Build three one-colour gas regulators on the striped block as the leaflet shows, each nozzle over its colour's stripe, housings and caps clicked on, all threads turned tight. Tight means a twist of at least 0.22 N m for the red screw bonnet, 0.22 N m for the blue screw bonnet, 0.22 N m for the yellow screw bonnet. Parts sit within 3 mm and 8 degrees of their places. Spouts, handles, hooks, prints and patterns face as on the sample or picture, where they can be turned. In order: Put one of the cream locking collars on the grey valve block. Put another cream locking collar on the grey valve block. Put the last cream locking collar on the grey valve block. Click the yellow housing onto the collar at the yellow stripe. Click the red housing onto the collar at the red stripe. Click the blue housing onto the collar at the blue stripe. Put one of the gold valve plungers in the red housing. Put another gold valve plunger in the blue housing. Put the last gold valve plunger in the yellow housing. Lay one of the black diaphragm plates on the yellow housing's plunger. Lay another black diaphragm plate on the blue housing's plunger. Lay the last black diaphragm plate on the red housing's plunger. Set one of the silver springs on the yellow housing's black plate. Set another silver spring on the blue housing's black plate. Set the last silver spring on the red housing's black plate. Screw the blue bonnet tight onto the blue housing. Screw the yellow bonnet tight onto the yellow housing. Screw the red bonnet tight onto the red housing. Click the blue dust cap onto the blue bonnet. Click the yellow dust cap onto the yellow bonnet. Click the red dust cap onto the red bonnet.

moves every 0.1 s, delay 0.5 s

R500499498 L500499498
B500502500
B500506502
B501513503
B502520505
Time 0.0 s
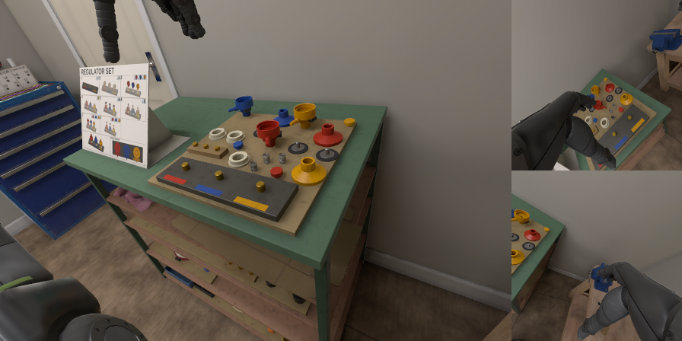C536 R548510289500600500572500570096t515488623i521606624m504606625r487607622l472604602e571491211 L466506336500600500428500430096t515512623i521394624m504394625r487393622l472396602e396511299 E547526

B502526507
B502532509
B502537510
B503542510
B503547512
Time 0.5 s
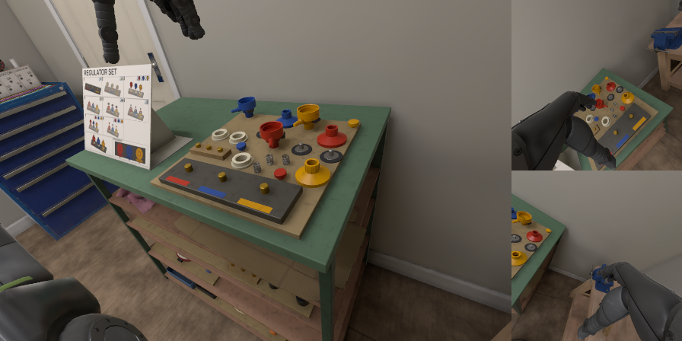C536 R548510290500600500572500570096t515488623i521606624m504606625r487607622l472604602e571491211 L466506336500600500428500430096t515512623i521394624m504394625r487393622l472396602e396512300 E547526

B503551513
B503556514
B503559515
B503561516
B504563517
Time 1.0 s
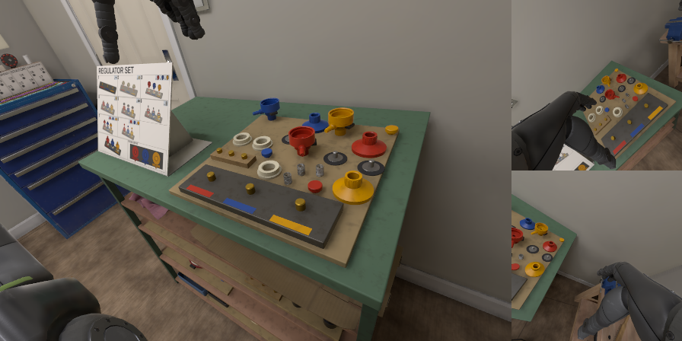C536 R548510290500600500572500570096t515488623i521606624m504606625r487607622l472604602e573491209 L466506336500600500428500430096t515512623i521394624m504394625r487393622l472396602e398512298 E547526

B504564516
B504565516
L500499499 B503564516
B503564517
B504562516
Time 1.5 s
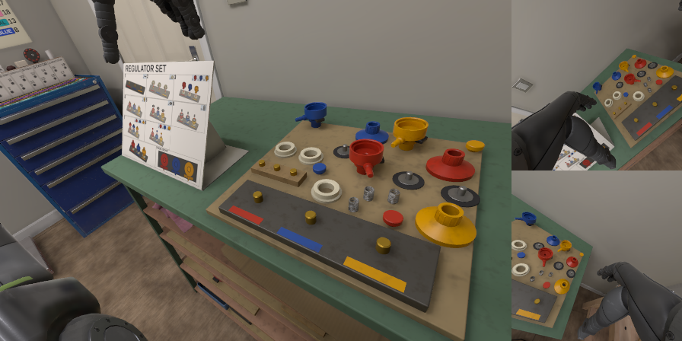C536 R548510290500600500572500570096t515488623i521606624m504606625r487607622l472604602e573491208 L466506336500600500428500430096t515512623i521394624m504394625r487393622l472396602e399511297 E547526

B504560516
B503558515
B503554514
B503550513
B503545512
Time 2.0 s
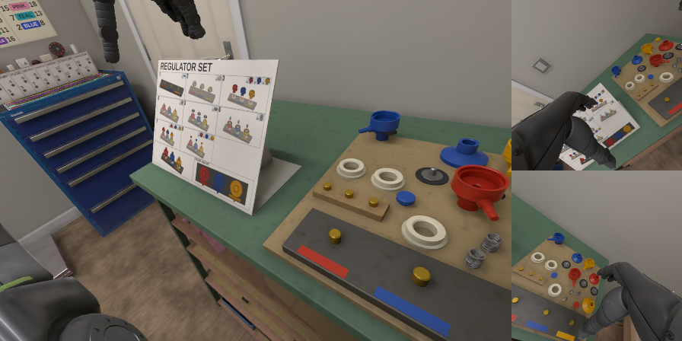C536 R548510289500600500572500570096t515488623i521606624m504606625r487607622l472604602e574491207 L466506336500600500428500430096t515512623i521394624m504394625r487393622l472396602e399511297 E547526

B503541510
B502535509
B502529507
B501523506
B501517504
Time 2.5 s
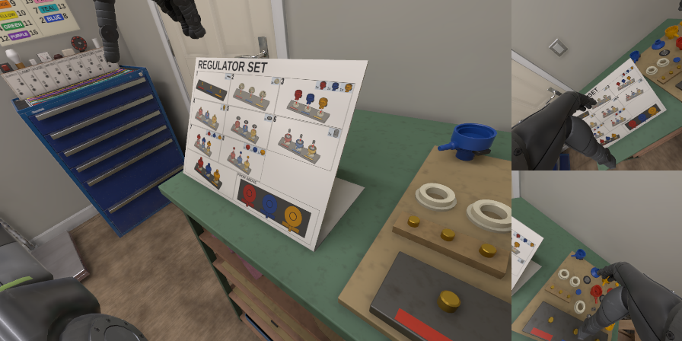C536 R548510289500600500571500570096t515488623i521606624m504606625r487607622l472604602e573491208 L466506335500600500428500430096t515512623i521394624m504394625r487393622l472396602e399511297 E547526

B501510503
B501504501
hold
hold
hold
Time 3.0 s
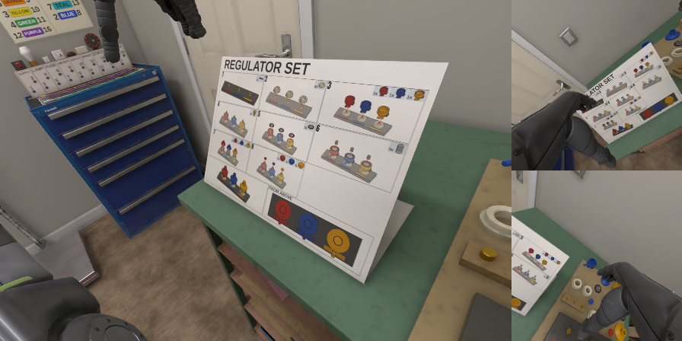C536 R548510289500600500572500570096t515488623i521606624m504606625r487607622l472604602e573491209 L466506335500600500428500430096t515512623i521394624m504394625r487393622l472396602e397511298 E547526

hold
E498500
E484501
E458502
E424504
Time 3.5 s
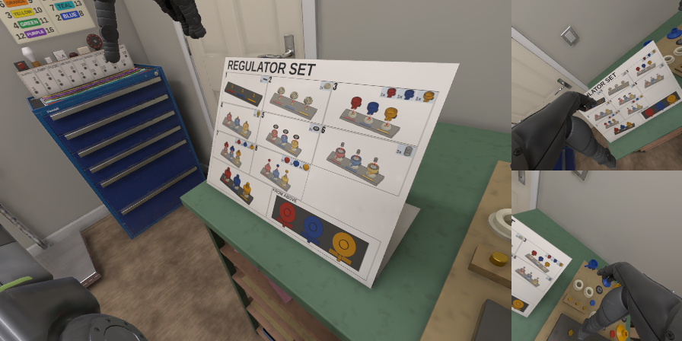C536 R548510289500600500572500570096t515488623i521606624m504606625r487607622l472604602e571491210 L466506335500600500428500430096t515512623i521394624m504394625r487393622l472396602e396511300 E547526

E392505
E367506
E353507
E351507
E361507
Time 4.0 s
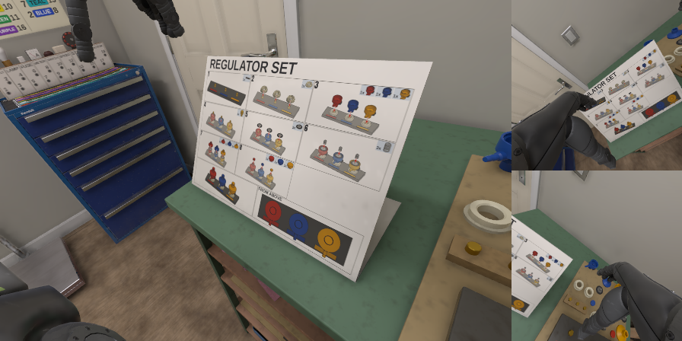C537 R542510294500600500565500576096t515488623i521606624m504606625r487607622l472604602e573491218 L456505332500600500435500424096t515512623i521394624m504394625r487393622l472396602e390511290 E541527

E383506
E414504
E449502
hold
hold
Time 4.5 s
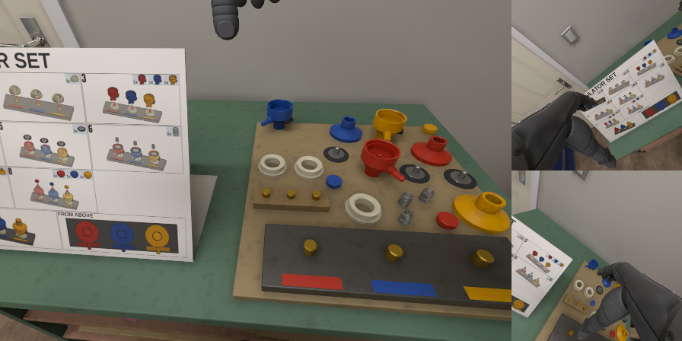C543 R489508307500600500500500600096t515488623i521606624m504606625r487607622l472604602e561489268 L398504280500600500500500400096t515512623i521394624m504394625r487393622l472396602e375509205 E500529

hold
hold
hold
hold
hold
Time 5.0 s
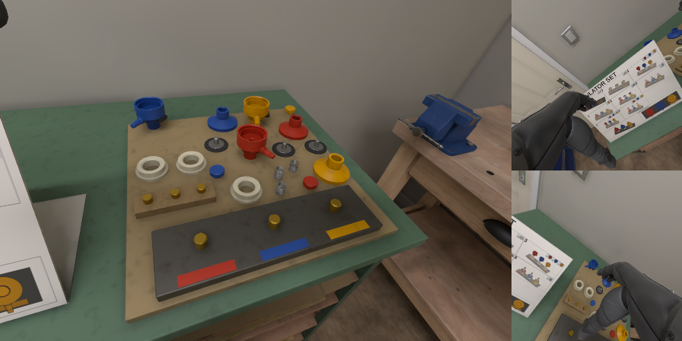C543 R461508298500600500464500593096t515488623i521606624m504606625r487607622l472604602e543489288 L386504242500600500535500407096t515512623i521394624m504394625r487393622l472396602e391509163 E479530

Rr500498500
Ri501500500m501500500r500475500l501490505
Ri502500500m502500500r501445484l504460505
Rr502441459l507438483
Ri502500500r502462446l506448457
Rr501487462l503475456
Rr501498484l500497473
Rr501500496l500500493
R502502502t500503501i500494501m500497500l501501496
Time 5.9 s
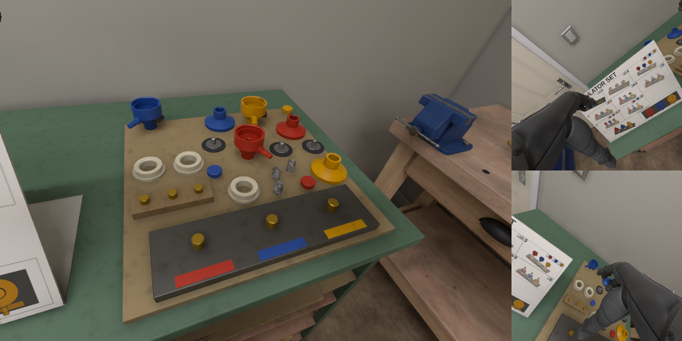C543 R461508298500600500464500593096t515488623i522605624m505606625r488565615l474577610e542489289 L386504241500600500536500407096t515512623i521394624m504394625r487393622l472396602e392509163 E478530

R501515509500499500500t500509501i500488501m500491500
R499529517500498500500t500511501i500486501m500488500
R497541525500497500500t500512500i500488500m500488500l500500499
R497545528500497501500t500512500i500496500m500488500
R497548529500496501500t500505500i500496500m500495500
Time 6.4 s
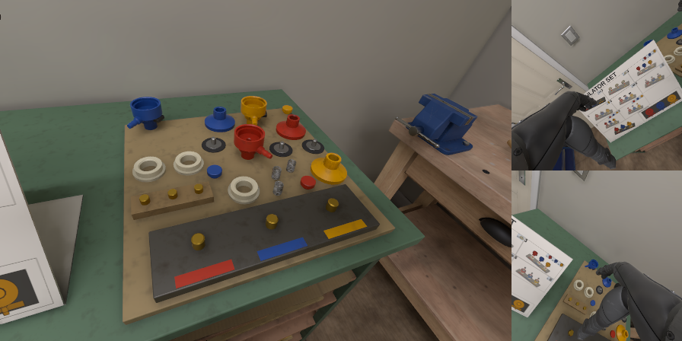C543 R461508298500600500464500593096t515488623i524605624m506606625r490540567l478538562e542489289 L386504241500600500536500407096t515512623i521394624m504394625r487393622l472396602e392509163 E478530

R498547529500496500500t500506500i500497500m501495500
R498548528500497500500t500505500i500498500m500499500r500500499
R497549528500497500500t500515499i499495500m500494499r500500497l500500498e504524518
R497548529500497501500t500504500i500498500m500498500r500500499l501500500e504523516
R497547529500496501500t500497500i500500499r500500501l500500501
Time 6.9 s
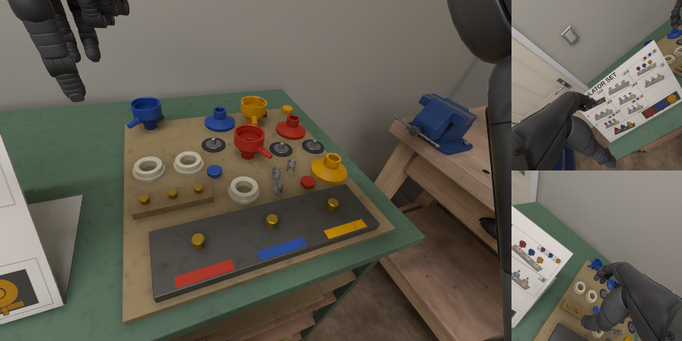C543 R459526309500600500460500592069t515505624i524589626m506589625r490540567l479539560e545497297 L386504241500600500536500407096t515512623i521394624m504394625r487393622l472396602e392509163 E478530

R498547528501496500500i500502500
R498546525501496500500i500501500
R499539518
R500529512500499501500
R501517505
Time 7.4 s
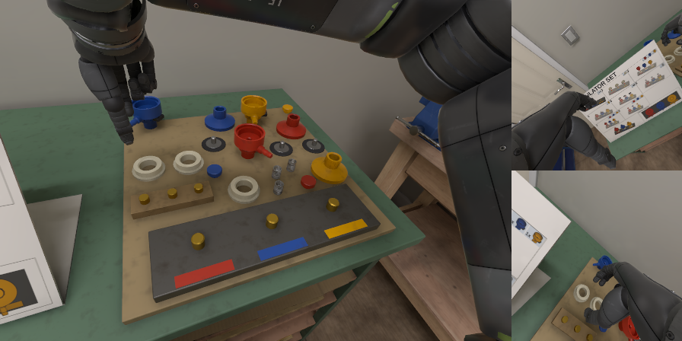C543 R457551324500600499454501589054t515515624i523584626m506584625r491540565l479539559e548509308 L386504241500600500536500407096t515512623i521394624m504394625r487393622l472396602e392509163 E478530

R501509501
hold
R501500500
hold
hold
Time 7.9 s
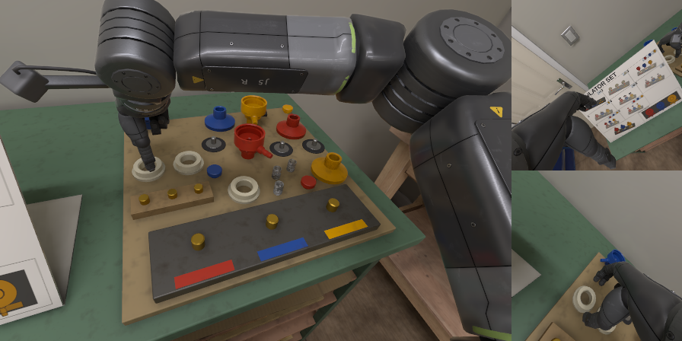C543 R456572334500600500450500587062t515509624i523585625m506585625r491540566l479539560e548521314 L386504241500600500536500407096t515512623i521394624m504394625r487393622l472396602e392509162 E478530

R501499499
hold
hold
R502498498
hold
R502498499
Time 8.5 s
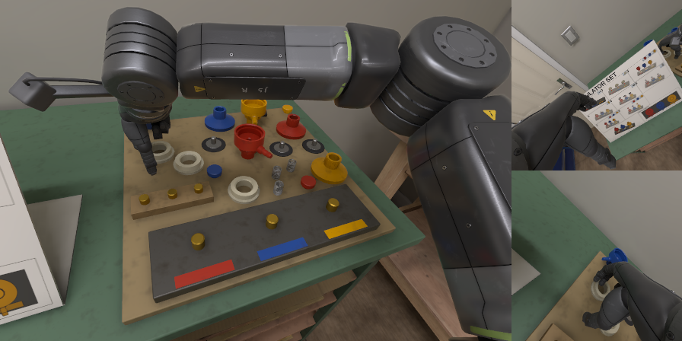C543 R456573334500600500450500587062t515509624i523585625m506585625r491540566l479539560e548523315 L386504241500600500536500407096t515512623i521394624m504394625r487393622l472396602e392509162 E478530

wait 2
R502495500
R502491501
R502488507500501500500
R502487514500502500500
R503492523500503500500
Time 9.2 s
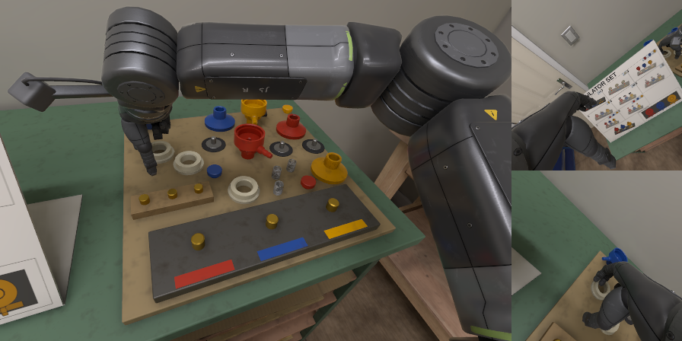C543 R456573334500600500450500587062t515509624i523585625m506585625r491540566l479539560e549523315 L386504241500600500536500407096t515512623i521394624m504394625r487393622l472396602e392509162 E478530

R503498528500504500500
R503506523500504500500
R502509514
R502509506501501500500
R502506502
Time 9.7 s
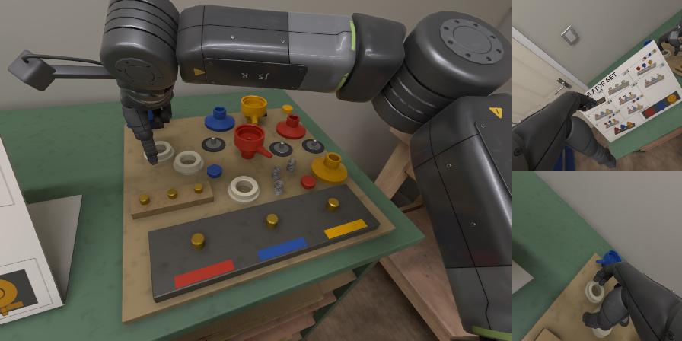C543 R456569338500600500452500588062t515509624i523585625m506585625r491540566l479539560e549522314 L386504241500600500536500407096t515512623i521394624m504394625r487393622l472396602e392509162 E478530

R501503499
R501501499
hold
hold
hold
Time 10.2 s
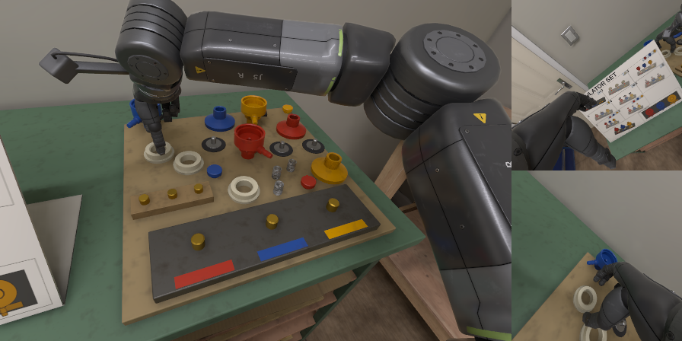C543 R457572347500600500456500590062t515509624i523585625m506585625r491540566l479539560e548525315 L386504241500600500536500407096t515512623i521394624m504394625r487393622l472396602e392509162 E478530

R501504499
R500509499t500504500i500497500m500497500
R500512500t500506500i500495500m500495500
R501510500i500495500m500495500
R501505499t500505500i500495500m500495500
R501501499t500504500i500495500m500495500
Rt500504500i500495500m500495500
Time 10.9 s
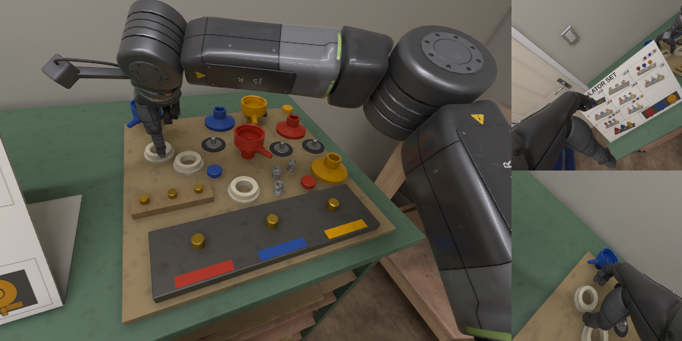C543 R457574347500600500456500590062t515509624i523585625m506585625r491540566l479539560e548525316 L386504241500600500536500407096t515512623i521394624m504394625r487393622l472396602e392509162 E478530

Rt500504500i500495500m500495500
Rt500499500i500498500m500499500
Rt500504500m500499500r500500499l500500499
Rt500509499i500497499m500497499r500500497l500500498
Rt501513498i500496499m500495498l501500497
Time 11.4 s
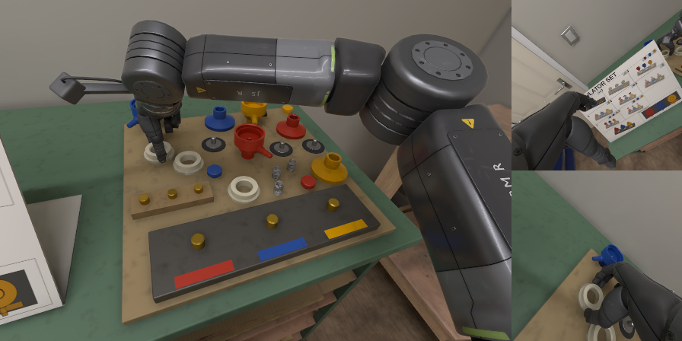C543 R457578347500600500456500590047t515516624i523578625m506578625r491540566l479539560e547527316 L386504241500600500536500407096t515512623i521394624m504394625r487393622l472396602e392509162 E478530

Ri499495499r500500497
R501496499t501512498i499494499m500493498r499500497l501501497
R502490499i499493499
R504482496m500493499r500500497l500500498
R507477490r500500497l500500498
R513477479
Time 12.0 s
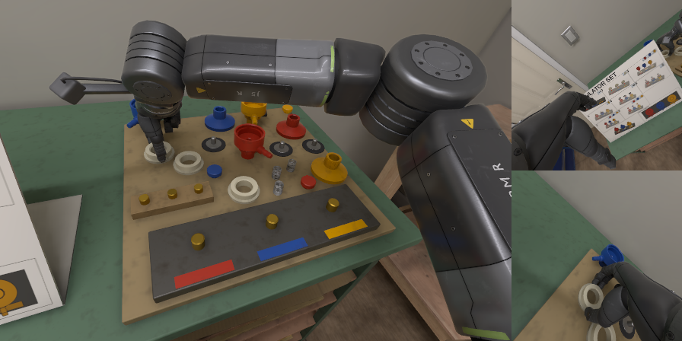C543 R457578347500600500456500590043t515518624i524576625m506576625r491540564l479539558e547527316 L386504241500600500536500407096t515512623i521394624m504394625r487393622l472396602e392509162 E478530

R520483467r500501497l500501498e519484494
R524488458e523483493
R526492455
R526493455r500501499l500501498
R526495456
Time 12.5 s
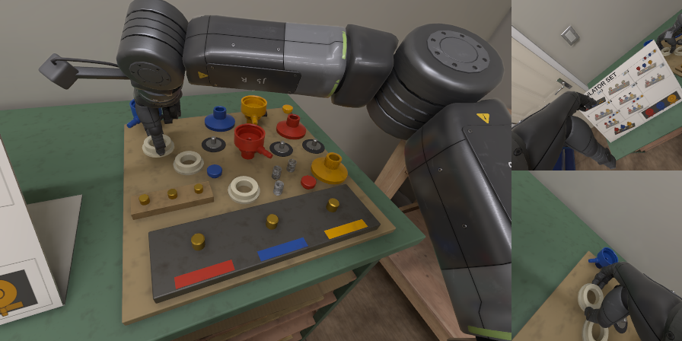C543 R458571344500600500456500590042t515518624i524575625m506575625r490540559l479540554e549525315 L386504241500600500536500407096t515512623i521394624m504394625r487393622l472396602e392509162 E478530

R526495455
R526494455i500494499r499501499
R526495456499501499500e512487491
R525496456e510485490
R522499462
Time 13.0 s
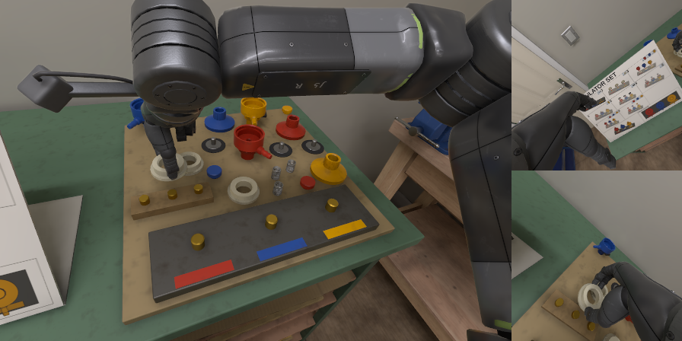C543 R470567323499600501456499590042t515518624i524575625m506575625r490542557l478541552e559518313 L386504241500600500536500407096t515512623i521394624m504394625r487393622l472396602e391510163 E478530

R516504472
R510507483 L502499500
R505507493
R501504498
hold
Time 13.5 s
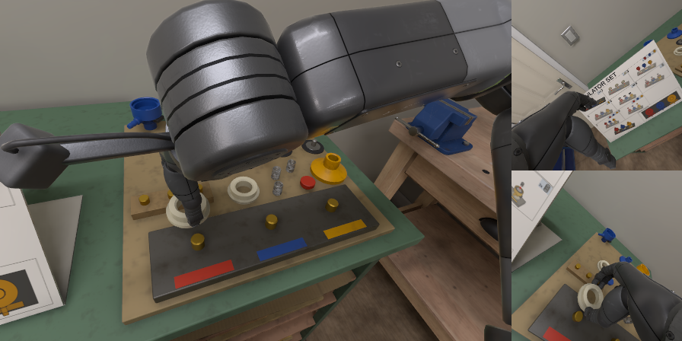C543 R483565301500600501457499590042t515518624i524575625m506575625r490542556l478541551e567512308 L386504241500600500536500407096t515512623i521394624m504394625r487393622l472396602e391510163 E478530

R501500499
hold
hold
hold
hold
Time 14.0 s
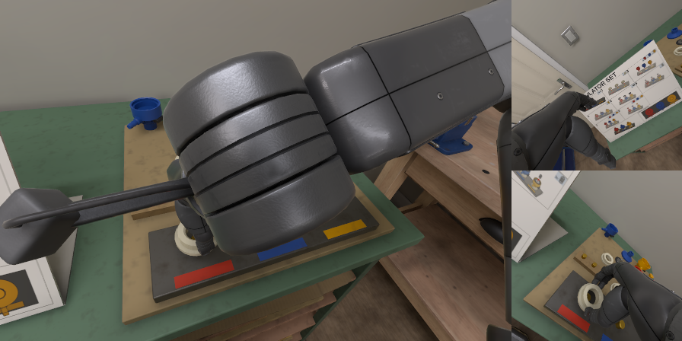C543 R486568295500600500457500590042t515518624i524575625m506575625r490542556l478541551e567511308 L386504241500600500536500407096t515512623i521394624m504394625r487393622l472396602e391510163 E478530

R501499500
R501499501
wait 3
R501504500
R501508500
R501509500
R501509500
R501508500
R501508500
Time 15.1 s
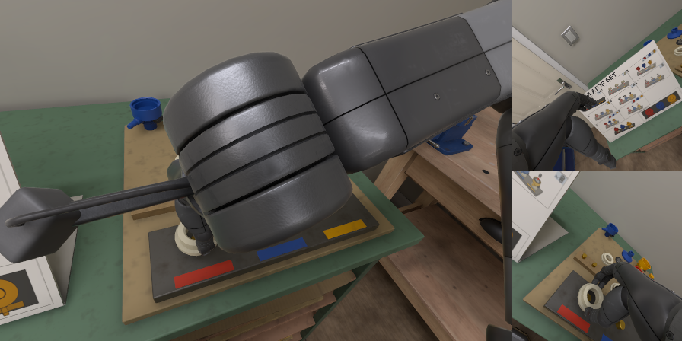C543 R486568295500600500457500590042t515518624i524575625m506575625r490542556l478541551e567511308 L386504241500600500536500407096t515512623i521394624m504394625r487393622l472396602e391510163 E478530

hold
hold
hold
R501499499500498501500t501509499i499496500m500495499
R501499500500497501500t500503500i500499500m500498500
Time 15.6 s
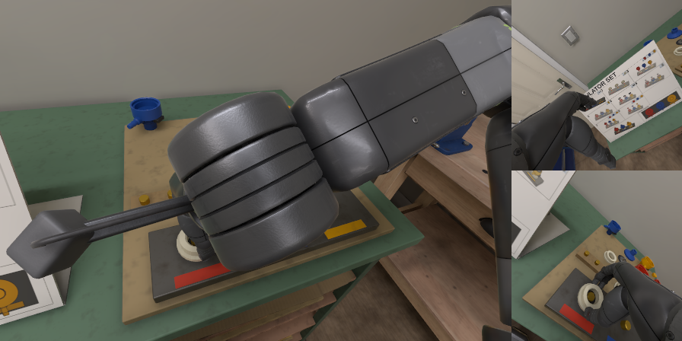C543 R486573295501600500457500590042t515518624i524575625m506575625r490542556l478541551e566513309 L386504241500600500536500407096t515512623i521394624m504394625r487393622l472396602e391510163 E478530

Rt500499500i500501500m500501500
R501499500500499500500t500499500i500501500m500501500
R501499499t500498500i500502500m500502500
R501498499t500498500i500502500m500503500
R501490499t500495500i500506500m500506500r500499501l500499501
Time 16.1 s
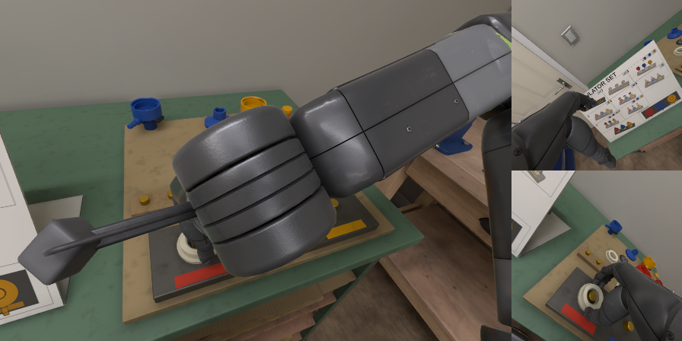C543 R486574295500600500455500589043t516517624i524575625m506575625r490542556l478541551e566514310 L386504241500600500536500407096t515512623i521394624m504394625r487393622l472396602e391510163 E478530

R501482502t500493500i500508500m500508500r501497503l501498503e506491494
R498481513r500498506l500499504
R494486527500499500500l501499503
R489493542500498500500r500500503l501499505
R486498551r500500502
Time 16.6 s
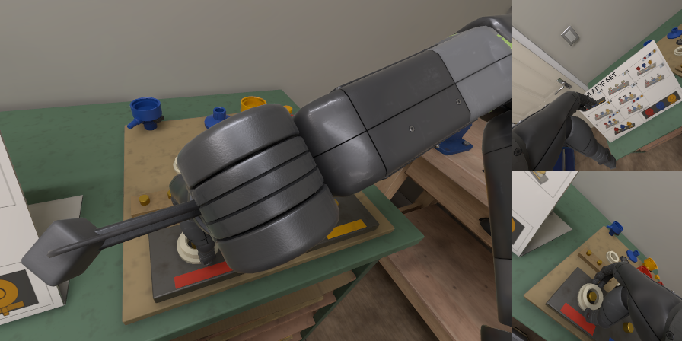C543 R486574295500600500454500589049t515514624i524578625m506578626r490542556l478541551e567514310 L386504241500600500536500407096t515512623i521394624m504394625r487393622l472396602e391510163 E478530

R485502554500498500500r500500502l500500504e499514508
R485503555r500500502l500500502
R486503554501498501500r500500502
R487505551501498501500r500500502
R490508540
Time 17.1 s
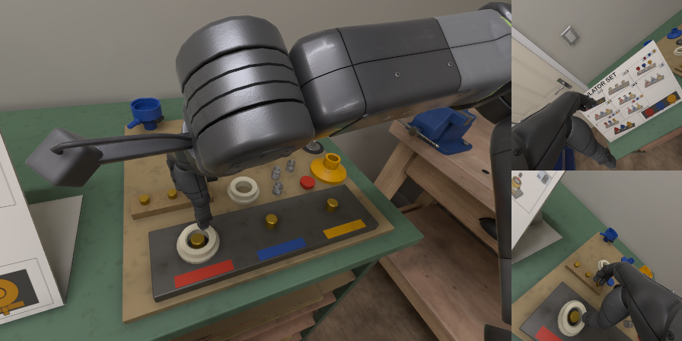C543 R482567308500600500452500588062t515508624i524585625m506585626r490540562l479539557e570515310 L386504241500600500536500407096t515512623i521394624m504394625r487393622l472396602e391510163 E478530

R493511527
R496510513
R499507504
hold
R501501499
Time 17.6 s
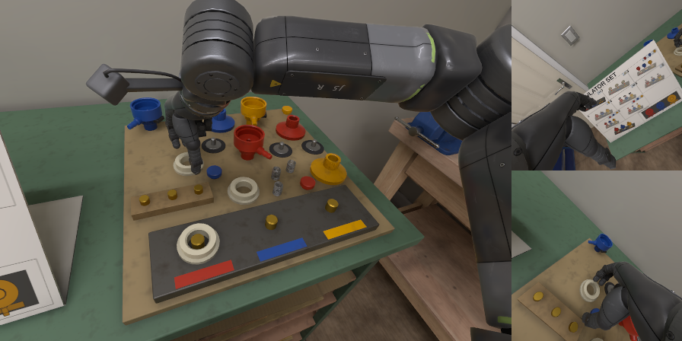C543 R474570335500600499450501586063t515508624i524585625m506586626r490540565l479539559e567523314 L386504241500600500536500407096t515512623i521394624m504394625r487393622l472396602e391510162 E478530

hold
hold
hold
R501503499
R501508499500499500500t500503500i499497500m500497500
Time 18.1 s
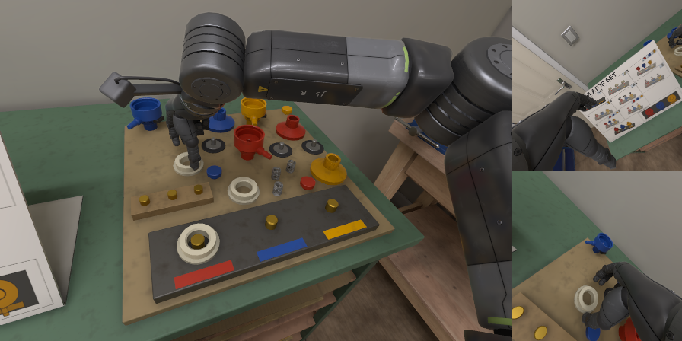C543 R473574340500600500449500586063t515508624i524585625m506586626r490540566l479539559e565526316 L386504241500600500536500407096t515512623i521394624m504394625r487393622l472396602e391510162 E478530

R502511500t500505500i499495500m500495500
R502510500i500495500m500495500
R501506499t499505500i500495500m500495500
R501502499t499504500i500495500m500494500
Rt500504500i500495500m500494500
Rt500504500i500495500m500494500
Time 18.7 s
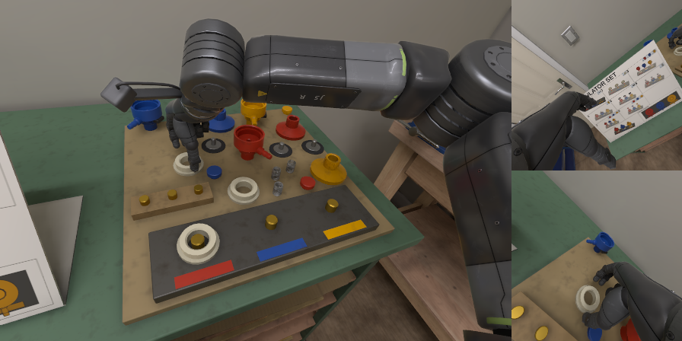C543 R472576340500600500449500586062t515508624i524585625m506585626r490540566l479539559e565527316 L386504241500600500536500407096t515512623i521394624m504394625r487393622l472396602e391510163 E478530

Rt500504500i500495500m500494500
Rt500501500i500499500m500498499
Rt500506500i500499500m500498499
Rt501511498i500497499m500496498r500500497l500501498
Rt501513498i499495499m500494498l501500497
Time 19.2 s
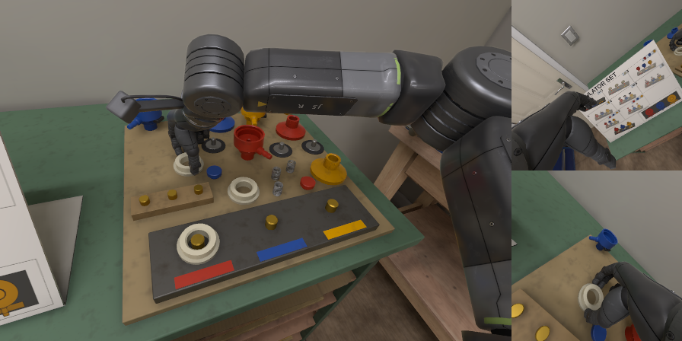C543 R472579340500600500449500586046t515515624i524577625m506576626r490540566l479539559e565528316 L386504241500600500536500407096t515512623i521394624m504394625r487393622l472396602e391510162 E478530

R501496499r500500497l501501497
R501490499t501512498i499493499m500492498r500500497l501501497
R503481497500499500500r500500497e503489496
R508472494500497500500r500500497l500500498
R518470485501494500500r500501497l500500498
R530478473500491500500
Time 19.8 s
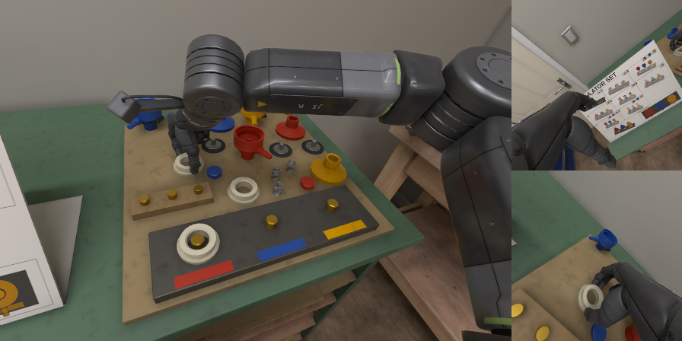C543 R473579340500600500449500586043t515517624i524575625m506574625r490540564l479539558e565528316 L386504241500600500536500407096t515512623i521394624m504394625r487393622l472396602e391510162 E478530

R538487466500491500500t500513498i499494499r500501498l500501498
R542493464500491501500
R543496462499491500500
R542496461499492500500r500501499l500501499e543505480
R542497461499492499500
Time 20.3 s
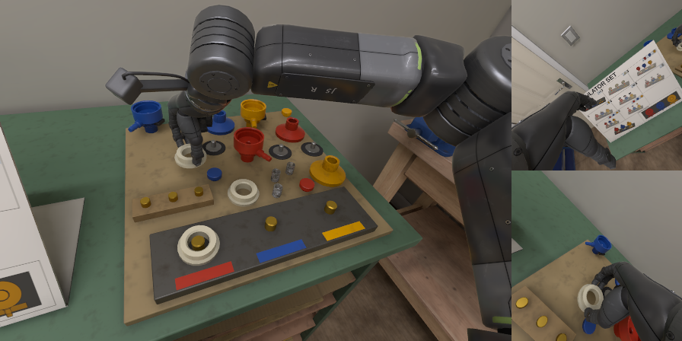C542 R475570338500600500445500584042t515516624i524574625m506574625r490540559l479540554e569525315 L386505242500600500536500407096t515512623i521394624m504394625r487393622l472396602e391510163 E478530

R541498462500491500500
R536500468500491500500r499501499
R527506475499493500500
R516509485
R507508494
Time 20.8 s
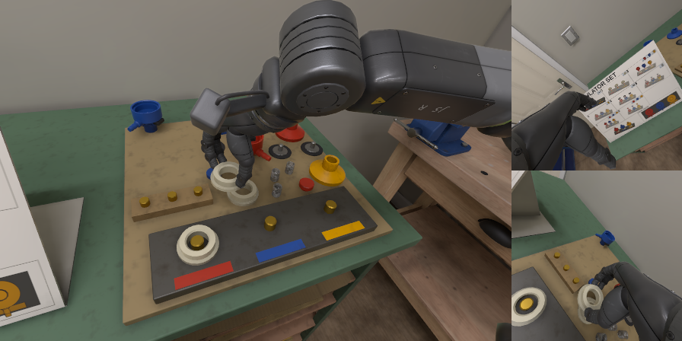C543 R495566320499600500433499574042t515516624i524574625m506574625r490541557l478541552e591526307 L386505241500600500536500407096t515512623i521394624m504394625r487393622l472396602e391510163 E478530

R502504499
hold
R500500500
hold
hold
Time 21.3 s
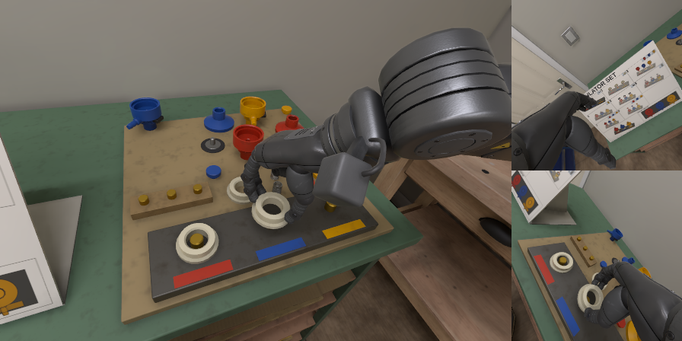C543 R511567305499600500424499565042t515516624i524574625m506574625r490542556l478542551e608533297 L386504241500600500536500407096t515512623i521394624m504394625r487393622l472396602e391510163 E478530

hold
R500503500
R500507501
R500509501
R500509501
R500509500
R501508499
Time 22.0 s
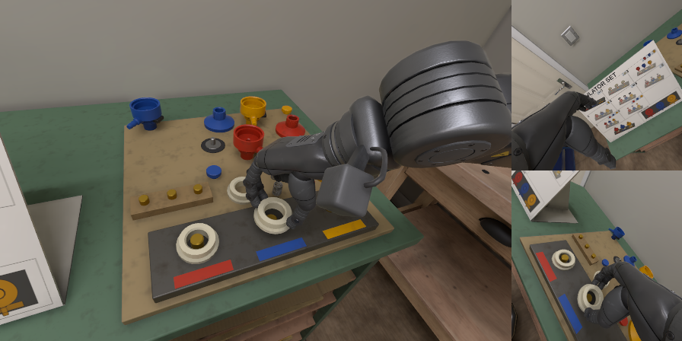C543 R511568305499600500424500565042t515516624i524574625m506574625r490542556l478542551e608533297 L386504241500600500536500407096t515512623i521394624m504394625r487393622l472396602e391510163 E478530

R501504499
R501501500
hold
hold
hold
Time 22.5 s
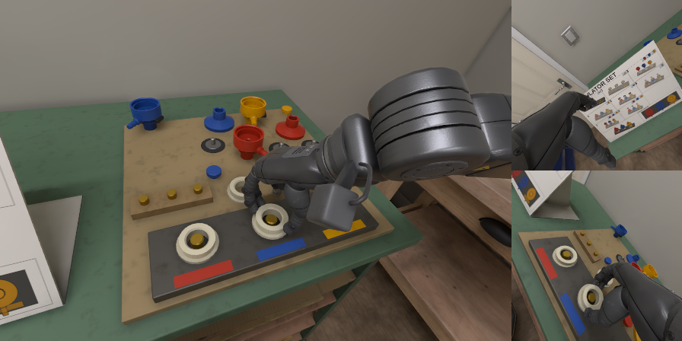C543 R511573305500600500424500565042t515516624i524574625m506574625r490542556l478542551e608535297 L386504241500600500536500407096t515512623i521394624m504394625r487393622l472396602e391510163 E478530

R500499500500501500500t500506500i500497500m500497500
R500499500500503500500t500499500i500499500m500499500e498495500
Ri500501500m500501500
Rt500499500i500502500m500502500
Rt500499500i500503500m500503500
R501498499t500498500i500503500m500503500
R501490499t500493500i500509500m500509500r500499502l501498502
R500481501500502500500t500495500r500498506l500499503
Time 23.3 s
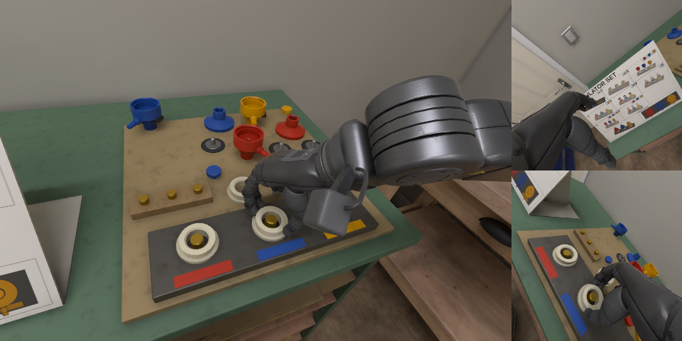C543 R511574305500600500425500567044t515515624i524574626m506574626r490542556l478542551e608535297 L386504241500600500536500407096t515512623i521394624m504394625r487393622l472396602e391510163 E478530

R496480507501510500500l501498506
R493484514500519500500
R490491519500527500500r500500502l500500503e473478513
R489496522500531500500r500500502l500500502e466475513
R487498524501532500500l500500502
